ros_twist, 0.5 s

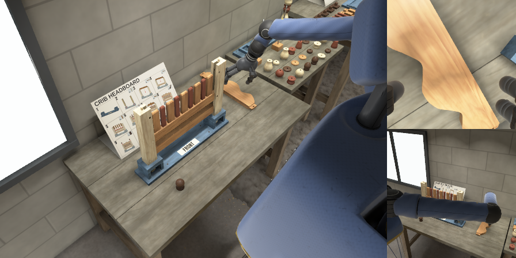R 884 -479 803, 30 12 -95, 39 89 24, 113, tips 0 -69 177, 15 67 178, -15 67 178. Base. Camera -90 494 1889, 55 -39 -74, -57 -82 1

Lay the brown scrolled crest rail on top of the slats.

twist: {linear: {x: 0.085, y: -0.004, z: -0.022}, angular: {x: -0.24, y: 0.36, z: 0.89}}
gripper: {position: 0.113}
thumb: {thumb_x: 0.000, thumb_y: 0.000, thumb_z: 0.000}
index: {index_x: 0.000, index_y: 0.000, index_z: 0.000}
middle: {middle_x: 0.000, middle_y: 0.000, middle_z: 0.000}
cmd_vel: {linear: {x: 0.000, y: 0.000}, angular: {z: 0.000}}
